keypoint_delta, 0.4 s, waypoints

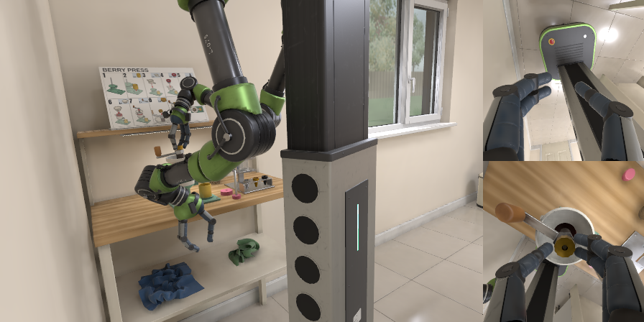R -262 122 1110, -16 99 6, 37 0 93, 30, tips 0 -24 145, 12 23 146, -12 23 146. L -146 381 774, 25 97 -2, 81 -20 54, 34, tips 0 26 145, 12 -25 146, -12 -25 146. Base. Camera 1255, -1 18 98, 100 7 0

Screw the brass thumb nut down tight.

R494501494499499533520499495t500504500i500498500m500497500 L500500500503499503496501498t500500500i500500500m500500500 B500500500
